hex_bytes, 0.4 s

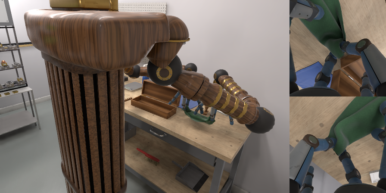R 464 612 1090, 1 100 0, 52 -1 85, 0, tips 0 -15 177, 116 0 177, 0 4 179, -115 0 177. L 313 610 1220, 1 100 1, -53 1 -85, 0, tips 0 14 178, 115 0 177, 0 -5 180, -124 0 174. Base. Camera 724, 1 40 92, 100 -3 0

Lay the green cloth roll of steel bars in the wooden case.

B587D56B680A8057DAFFF8008008008008008008008008008008008004A98456B27F180F7D2FFF800800800800800800800800800800800800800800800
